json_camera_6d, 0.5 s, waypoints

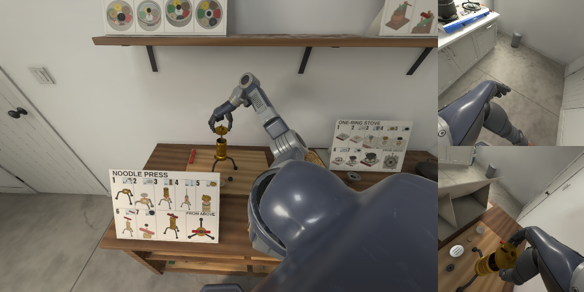R 12 -83 712, -1 77 64, -100 4 -6, 54, tips 16 12 125, 24 82 126, 6 81 125, -10 42 56, -22 42 51. L -557 316 19, -19 9 98, 70 -69 20, 96, tips 15 12 123, 21 -106 124, 4 -106 125, -13 -107 122, -28 -104 102. Base. Head -47 40. Camera 688, 0 -76 -65
{"right": {"position": [0.012, -0.083, 0.712], "rotation": [0.068, 0.642, -0.763, -0.998, 0.039, -0.056], "gripper": 0.054, "thumb": [0.016, 0.012, 0.125], "index": [0.024, 0.082, 0.126], "middle": [0.006, 0.081, 0.125], "ring": [-0.010, 0.042, 0.056], "little": [-0.022, 0.042, 0.051]}, "left": {"position": [-0.557, 0.316, 0.019], "rotation": [-0.689, -0.722, -0.065, 0.700, -0.686, 0.198], "gripper": 0.096, "thumb": [0.015, 0.012, 0.123], "index": [0.021, -0.106, 0.124], "middle": [0.004, -0.106, 0.125], "ring": [-0.013, -0.107, 0.122], "little": [-0.028, -0.104, 0.102]}, "base": [0.000, 0.000, 0.000], "head": [-0.814, 0.700]}

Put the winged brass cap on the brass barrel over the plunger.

{"right": {"position": [0.012, -0.074, 0.720], "rotation": [0.068, 0.643, -0.763, -0.998, 0.039, -0.056], "gripper": 0.039, "thumb": [0.018, 0.043, 0.119], "index": [0.022, 0.066, 0.123], "middle": [0.006, 0.067, 0.122], "ring": [-0.011, 0.042, 0.056], "little": [-0.021, 0.042, 0.051]}, "left": {"position": [-0.557, 0.316, 0.019], "rotation": [-0.689, -0.722, -0.066, 0.700, -0.686, 0.198], "gripper": 0.096, "thumb": [0.015, 0.012, 0.123], "index": [0.021, -0.106, 0.124], "middle": [0.004, -0.106, 0.125], "ring": [-0.013, -0.107, 0.122], "little": [-0.028, -0.104, 0.102]}, "base": [0.000, 0.000, 0.000], "head": [-0.813, 0.700]}
